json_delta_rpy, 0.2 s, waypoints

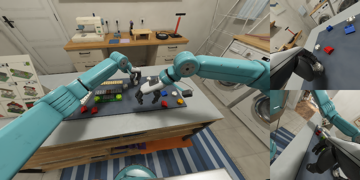R 411 -100 962, 0 0 -100, 18 98 0, 42, tips 15 18 124, 24 75 125, 7 75 125. L 625 -67 905, 0 0 -100, -69 72 0, 25, tips 16 -27 124, 24 -67 125, 7 -67 125. Base. Head -7 47. Camera 165 -10 1316, 68 -8 -73, -12 -99 0

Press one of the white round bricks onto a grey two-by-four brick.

{"right": {"position": {"x": 0.0, "y": 0.2, "z": -0.1}, "thumb": {"thumb_x": 0.2, "thumb_y": 0.1, "thumb_z": 0.0}, "index": {"index_x": 0.0, "index_y": 0.1, "index_z": 0.0}, "middle": {"middle_x": 0.0, "middle_y": 0.1, "middle_z": 0.0}}, "left": {"position": {"x": -13.1, "y": 24.7, "z": 13.0}, "rotation": {"roll": 0.0, "pitch": 0.0, "yaw": -9.0}, "grip": 0.10, "thumb": {"thumb_x": 1.0, "thumb_y": -18.0, "thumb_z": -5.0}, "index": {"index_x": -2.0, "index_y": 11.0, "index_z": -3.0}, "middle": {"middle_x": -1.0, "middle_y": 9.0, "middle_z": -3.0}}, "head": {"pan": 0.1, "tilt": 0.0}}
